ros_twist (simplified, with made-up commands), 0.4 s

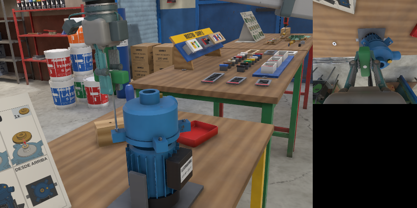R 877 222 303, -2 -2 -100, 2 -100 2, 20. Base. Camera 490 680 451, 50 -81 -31, -86 -51 -5

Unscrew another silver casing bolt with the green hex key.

twist: {linear: {x: 0.000, y: -0.002, z: 0.012}, angular: {x: 0.00, y: 0.00, z: -1.40}}
gripper: {position: 0.011}
cmd_vel: {linear: {x: 0.000, y: 0.000}, angular: {z: 0.000}}
